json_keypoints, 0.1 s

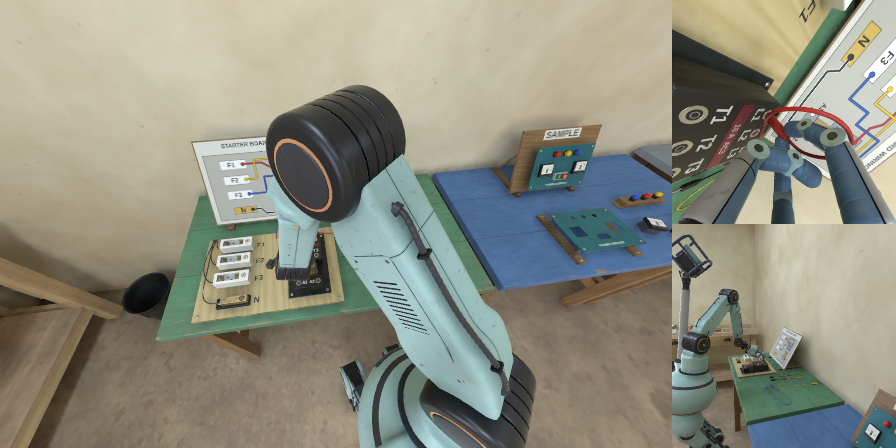R 491 172 101, 78 -10 -61, 61 -4 79, 16, tips 0 28 103, 10 3 144, -10 3 145. Base. Head -20 53. Camera 43 185 718, 56 -20 -80, -34 -94 0
{"arm": {"points": [396.9, 184.3, 174.4, 479.7, 173.2, 86.3, 502.1, 171.7, 115.0], "thumb": [0.0, 28.1, 102.6], "index": [9.8, 3.3, 144.5], "middle": [-9.9, 3.1, 144.5]}, "base": [0.0, 0.0, 0.000], "head": [-0.345, 0.927]}

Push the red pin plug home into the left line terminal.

{"arm": {"points": [395.4, 184.1, 173.8, 479.2, 172.9, 87.2, 499.1, 171.6, 112.5], "thumb": [0.0, 27.9, 100.6], "index": [-6.6, -2.2, 134.7], "middle": [6.5, -2.3, 134.7]}}
